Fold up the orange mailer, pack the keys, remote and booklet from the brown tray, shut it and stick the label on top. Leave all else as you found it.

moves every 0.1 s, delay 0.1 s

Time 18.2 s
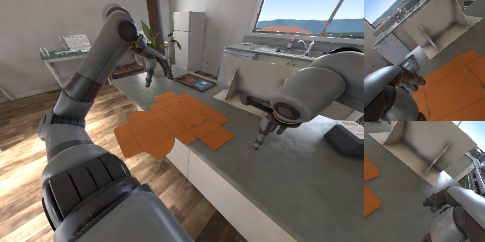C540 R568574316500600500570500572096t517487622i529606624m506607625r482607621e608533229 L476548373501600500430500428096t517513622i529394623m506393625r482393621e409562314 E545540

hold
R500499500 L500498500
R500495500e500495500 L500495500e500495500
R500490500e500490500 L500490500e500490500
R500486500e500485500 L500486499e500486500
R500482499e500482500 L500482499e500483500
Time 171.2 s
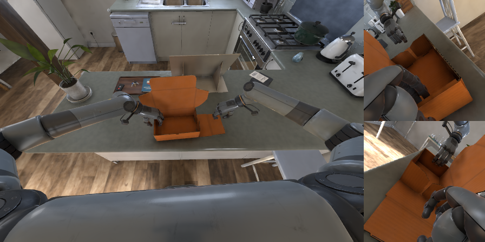C557 R556649350487599501401487498020t517521609i526572609m506544574r487540566e613571276 L461644336500600500402500483027t517476624i525432625m506431625r485431621e384566269 E496557

R505510501m500500501 Lt500495500i499506500m500505500r500505500
Lt500495500i499506500m500505500r500505500
R500500499500501500500 Lt500495500i499506500m500505500r500505500
Lt500494500i499506500m500506500r500506500
R500500500 Lt500494500i499507500m500506500r501506500
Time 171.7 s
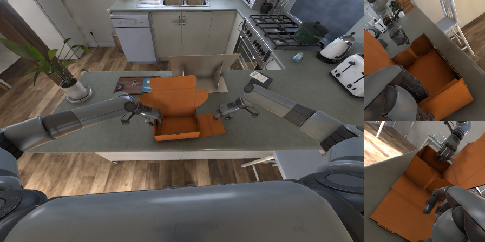C557 R558652350486599501401486498028t517516608i527577609m506544575r487540567e612573276 L462644336500600500402500483012t517468624i525441625m506439625r486439621e385567270 E496557

Lt500494500i499507500m500506500r501506500
L499501500t500497499i500503499m500501499r500502499
L499503500t502482493i499510495m500504497r500504498
R500500500 L499505500t504468485i499518490m500508495r500506498
L500506500t506459478i498523487m500511495r500506498
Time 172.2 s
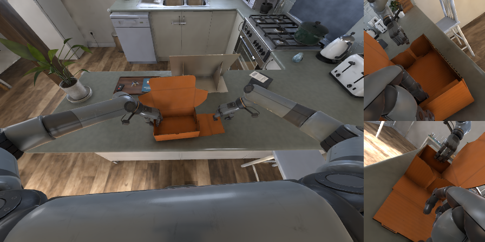C557 R558652350486599501401487498028t517516608i527577609m506544575r487540567e612573276 L462644336500600500402500483005t517466624i524446626m506444624r487443621e385567270 E496557

L500506500
L500506500r501507497
hold
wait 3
R500501502
hold
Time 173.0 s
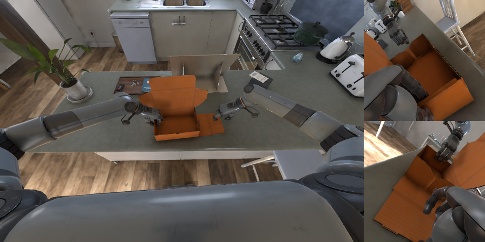C557 R559652350486599501401487498028t517516608i527577609m506544575r487540567e612573277 L462645337500600500401500483003t516464623i524445625m506444624r487443621e385567270 E496557

R500500502
hold
hold
R499507504500499500500
R497513506
R497514505500499500500
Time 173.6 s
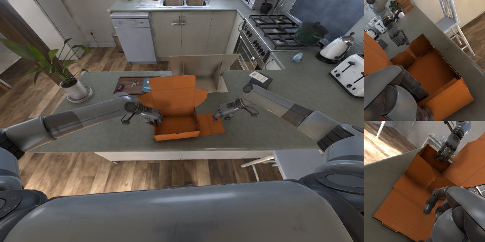C557 R558654352486599501401486497028t517516608i527577609m506544575r487540567e611574278 L462645337500600500401500483003t516464623i524445625m506444624r487443621e385567270 E496557

R499511503
R499511501
R500510501
R500506501
hold
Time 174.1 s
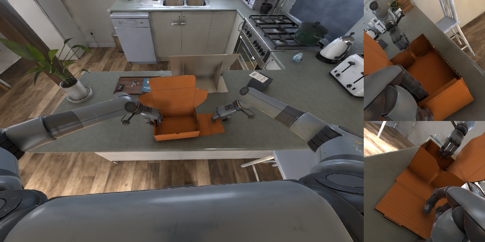C557 R558659352487599501401487497028t517516607i527577609m506544575r487540567e608578280 L462645337500600501401500483003t516464623i524445625m506444624r487443621e385567270 E496557

hold
R497504501t500499501
R494504500
R492504500
R492504499t500499501
R494502499
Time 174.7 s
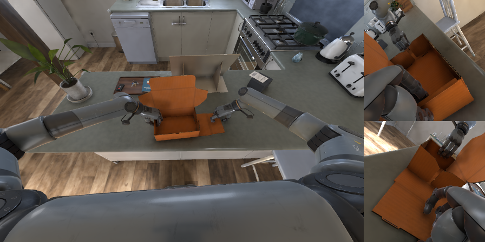C557 R556659353487599501401487497028t517516608i527577609m506544575r487540567e608578280 L462645337500600501401500483003t516464623i524445625m506444624r487443621e385567271 E496557

R496499500
R498497500
R498496500
R497495500
R496494501t500501499 Lt508462479m500509496
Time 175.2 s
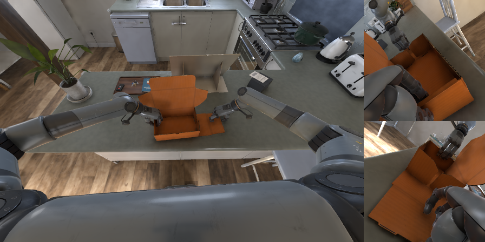C557 R554658352487599501401487497030t517514609i527577609m506544575r487540567e608578279 L462645337500600500401500483003t516464623i524445625m506444624r487443621e385567270 E496557

R495492500t500502499
R494491500t500503498
R493489500
R492486500
R488484500t501504498
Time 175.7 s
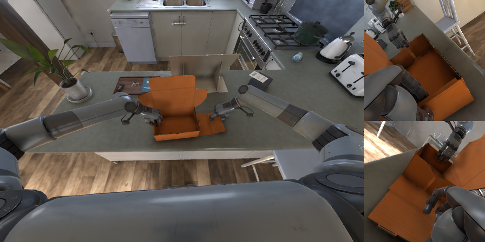C557 R553653352487599501401487497030t517513609i527577609m506544575r487540567e610576279 L461645337500600500401500483003t517465623i524446625m506444624r487443621e384567270 E496557

R485484499t501504498e503491502
R482485499t501504498 L500506500
R478487498t501504498
R474490497
R472494497
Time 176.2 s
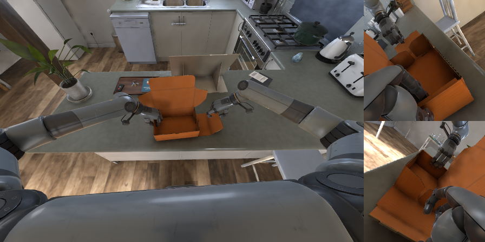C557 R547644351487599501401487497028t518516607i527577609m506544575r487540567e611571279 L461645337500600500401500483003t517465623i524446625m506444624r487443621e384567270 E496557

R473499497
R477503497
R486505498t499498501
Rt499497501
Rt499496501
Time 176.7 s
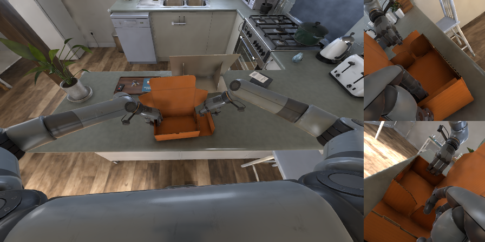C557 R536641350487599501401487497024t518520606i527577609m506544575r487540567e610572281 L462645337500600501401500483003t517464623i524445625m506444624r487443621e385567271 E496557

Rt499495502
R501506500
Rt499495502
hold
Rt500496501
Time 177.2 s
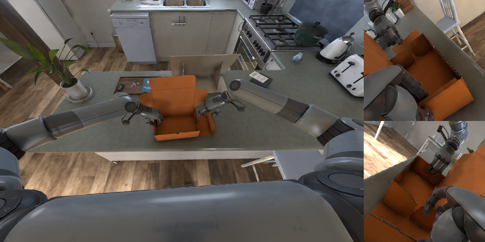C557 R536640350487599501401487497027t517517607i527577609m506544575r487540567e610571281 L462645337500600501401500483003t517464623i524445625m506444624r487443621e385567271 E496557

R500507501
hold
hold
R500508500t500504500i500495500
Rt500505500
R500509500
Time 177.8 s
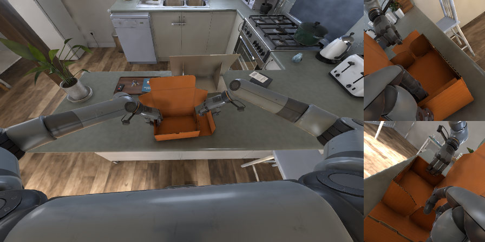C557 R536640350487599501401487497029t517515608i527576609m506544575r487540567e610571282 L462645337500600501401500483003t517464623i524445625m506444624r487443621e385567271 E496557

R501510500t500504500i500495500
R502511500
R502512500t500500501i500496500
R501512500t499499502i499496500
R502513500t499498503i499496500
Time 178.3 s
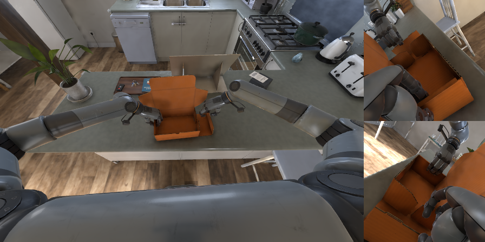C557 R537641350487599501401487497014t518526605i526569608m506544575r487540567e610572281 L462645337500600501401500483003t517464623i524445625m506444624r487443621e385567271 E496557

R504511500t499498504i500496500
R505509500t499498504i500496500
R503502502t500497501i500496500
R503501501i500496500
R503500501i500496500
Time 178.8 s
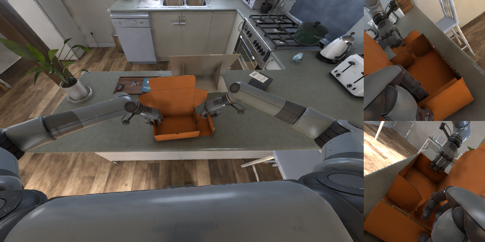C557 R538645349487599501401487497011t517526607i525563609m506544575r487540567e610573280 L462645337500600500401500483003t517464623i524446625m506444624r487443621e385567270 E496557

R503500502i499496500
R503501502i499496500
R503501502i499496500
R504501501i499495500
R503501501i500495500
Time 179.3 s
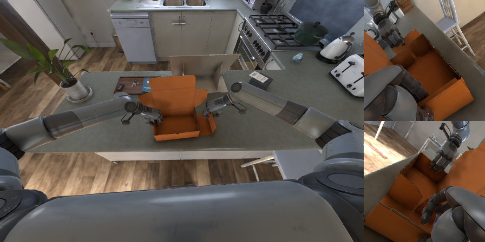C557 R540644350486599501401486497011t517522608i525557609m506544575r487540567e610573280 L462645337500600500401500483003t517464623i524446625m506444624r487443621e385567270 E496557

Ri500495500
Rt500502499i500500499
R500500501t501506499i500498498m500500498r500500498
Rt501510498i500495496m500500497r500500497
R500501501t501511497i499492495r500500497
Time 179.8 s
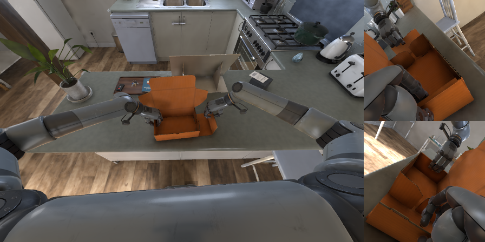C557 R541644350486599501401486497007t517524607i524552608m506544575r487540566e611573280 L462645337500600500401500483003t517464623i524446625m506444624r487443621e385567270 E496557

Ri500494496m500500497r500500497
Rt501509497i500493497m500500497r500500497
Rt501509497m500500497r500500497 Lt507462480m500508497r500508496
Rt501509497i499492497m500500497r500500497
Rt501512496i499491495m500500497r500500497
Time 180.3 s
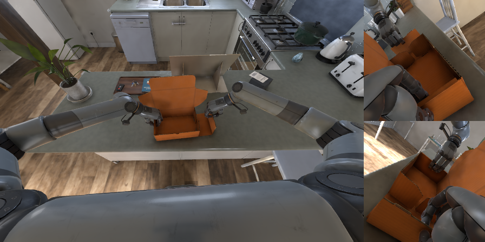C557 R541644350486599501401487497000t518531607i524547606m506544570r487540561e611573280 L462645337500600500401500483003t517464623i524446625m506444624r487443621e385567270 E496557

Ri499491494m500500497
Rt501513495i499491494m500500497r500501498 Lr500507497
R498498501500500499500
R496493501500500496500m500500497r500501499
R492488500500500494500e502487506
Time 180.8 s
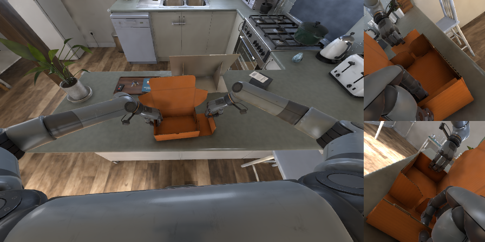C557 R540644350487599501401487497000t518532608i524546607m506544565r487541558e611573280 L462645337500600500401500483003t517465623i524446625m506444624r487443621e385567270 E496557

R488483499500500492500m500501498r500501499
R483480499500500490500
R477478499500499489500
R472480498501499488500
R468483497501500488500
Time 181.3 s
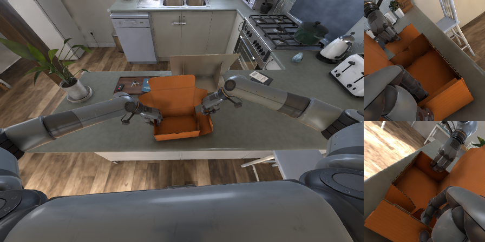C557 R534634349504600501400504497000t517532608i524546607m506545563r487542557e610566285 L462645337500600500401500483003t517464623i524446625m506444624r487443621e385567270 E496557

R464487497500500488500
R461492497500500487500
R469496498500499490500t502513494i499489491r500501500
R484499499500499496500
hold
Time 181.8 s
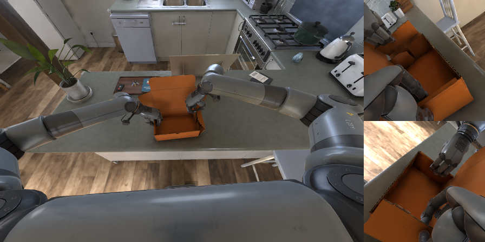C557 R517628347526596502404526498000t517531608i524547608m506545563r487542557e599565297 L462645337500600500401500483003t517464623i524445625m506444624r487443621e385567270 E496557

hold
hold
R512503502499500505500t502510496i499491493
R525505503499499509500t501503499i500497498
R530507504499499510500t500499500i500501500
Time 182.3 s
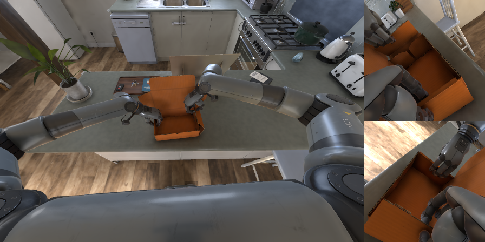C557 R518628347524597502403524498000t517531608i524547608m506545563r486543557e600565296 L462645337500600500401500483003t517464623i524445625m506444624r487443621e385567270 E496557

R527509503499500510500t500499500
R516506503t500498500i500502501
R505501502500500502500t500497500i500502501
R500490502t500494500i500507501m500500502r500499501
R502480501499500501500t500491501i501516500m500500506r500499505e504488500
